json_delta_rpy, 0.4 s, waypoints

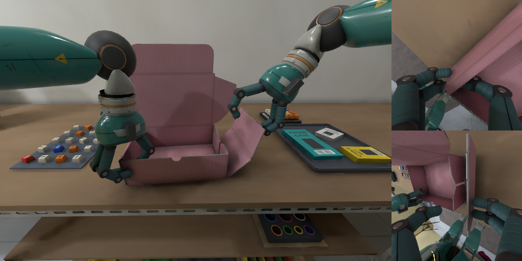R 521 -116 119, -5 57 -82, 8 -81 -58, 50, tips 0 -34 130, 12 34 132, -12 33 132. L 446 149 33, -6 7 -100, 73 -68 -9, 2, tips 0 8 123, 12 -16 131, -12 -8 129. Base. Head 0 28. Camera 199 0 274, 88 0 -47, 0 -100 0

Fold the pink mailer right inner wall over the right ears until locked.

{"right": {"position": {"x": 11.8, "y": -83.5, "z": -15.7}, "rotation": {"roll": -1.2, "pitch": 0.3, "yaw": 0.0}, "thumb": {"thumb_x": 0.0, "thumb_y": 0.1, "thumb_z": 0.0}, "index": {"index_x": 0.0, "index_y": -0.5, "index_z": -0.9}, "middle": {"middle_x": 0.0, "middle_y": -0.1, "middle_z": -0.3}}, "left": {"position": {"x": -1.0, "y": -0.1, "z": -5.1}, "rotation": {"roll": -0.2, "pitch": 0.1, "yaw": -0.1}, "grip": 0.00, "thumb": {"thumb_x": 0.0, "thumb_y": -10.1, "thumb_z": -6.1}, "index": {"index_x": 0.0, "index_y": 16.8, "index_z": -8.9}, "middle": {"middle_x": 0.0, "middle_y": 5.9, "middle_z": -2.9}}, "base": {"forward": -0.1, "left": 0.0, "turn_left": 0.0}}
